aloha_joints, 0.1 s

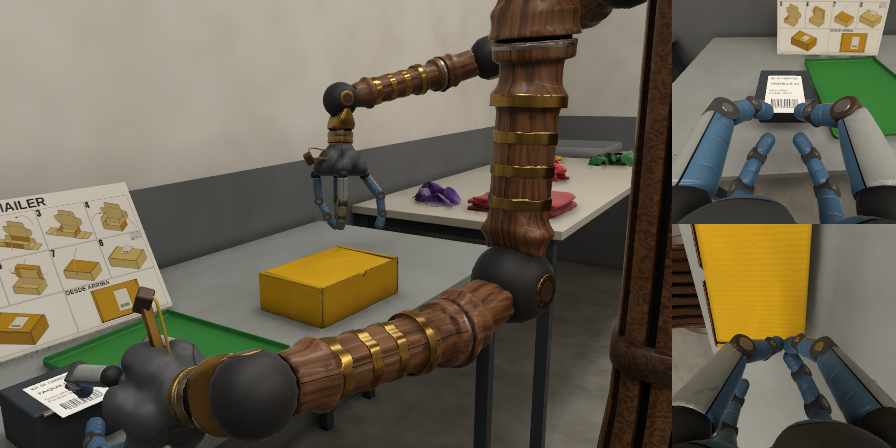R joints 40 74 -104 99 80 -74 109, 635 -105 935, -8 15 -99, 66 -73 -16, 6, tips 0 -13 179, 11 0 179, -1 13 179, -92 0 179. L joints 87 -4 -9 99 69 -83 53, 442 638 882, 94 -5 -34, 20 -72 67, 44, tips 0 32 179, 32 0 179, 0 -32 179, -31 0 179. Torso joints 458. Base. Camera -190 1010 1255, 58 -78 -23, -80 -60 -2
[1.514, -0.075, -0.159, 1.726, 1.197, -1.451, 0.919, 0.22, 0.000, 0.032, 0.179, 0.032, 0.000, 0.179, 0.000, -0.032, 0.179, -0.031, 0.000, 0.179, 0.696, 1.298, -1.817, 1.721, 1.401, -1.285, 1.896, 0.03, 0.000, -0.013, 0.179, 0.011, 0.000, 0.179, -0.001, 0.013, 0.179, -0.092, 0.000, 0.179, 0.458, 0.000, 0.000, 0.000]

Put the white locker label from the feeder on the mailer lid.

[1.494, -0.070, -0.175, 1.696, 1.195, -1.408, 0.909, 0.23, 0.000, 0.031, 0.179, 0.032, 0.000, 0.178, 0.000, -0.032, 0.179, -0.031, 0.000, 0.179, 0.696, 1.298, -1.817, 1.721, 1.401, -1.285, 1.895, 0.14, 0.000, -0.024, 0.179, 0.024, 0.000, 0.179, 0.000, 0.024, 0.179, -0.083, 0.000, 0.179, 0.458, 0.000, 0.000, 0.000]
